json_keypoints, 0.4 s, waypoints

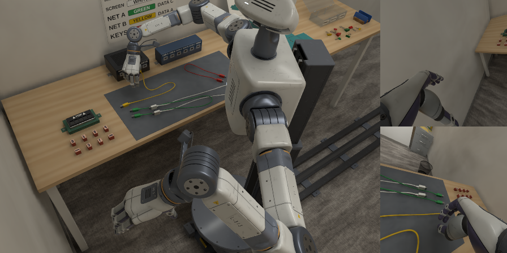R 496 -365 81, 0 0 -100, 16 99 0, 8, tips 15 36 124, 23 59 125, 6 59 125, -10 40 65, -21 39 59. L 397 483 429, 0 0 -100, -100 0 0, 96, tips 15 12 123, 21 -106 124, 4 -106 125, -13 -107 122, -28 -104 102. Base. Camera 344 806 1097, -7 -66 -75, -100 5 4
{"right": {"points": [496.0, -365.2, 200.9, 493.9, -379.0, 80.9, 498.2, -351.3, 80.9], "thumb": [15.3, 35.9, 124.1], "index": [23.4, 58.6, 125.4], "middle": [6.2, 59.3, 125.0], "ring": [-10.0, 40.3, 65.5], "little": [-21.4, 39.2, 59.3]}, "left": {"points": [396.7, 482.6, 548.8, 338.6, 482.8, 428.9, 454.6, 482.7, 428.8], "thumb": [15.0, 12.0, 123.1], "index": [21.1, -105.7, 124.2], "middle": [4.0, -106.2, 125.3], "ring": [-12.6, -106.9, 121.5], "little": [-28.1, -104.4, 102.2]}, "base": [0.0, 0.0, 0.000]}

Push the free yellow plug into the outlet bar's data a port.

{"right": {"points": [515.1, -290.5, 193.0, 519.6, -305.0, 73.0, 509.5, -275.7, 73.0], "thumb": [15.4, 33.6, 124.8], "index": [23.3, 59.8, 125.8], "middle": [6.3, 59.5, 125.6], "ring": [-10.1, 40.5, 66.0], "little": [-21.1, 39.3, 59.1]}, "left": {"points": [396.5, 482.8, 549.0, 338.5, 482.9, 429.0, 454.5, 482.8, 428.9]}, "base": [-0.2, -0.1, 0.000]}
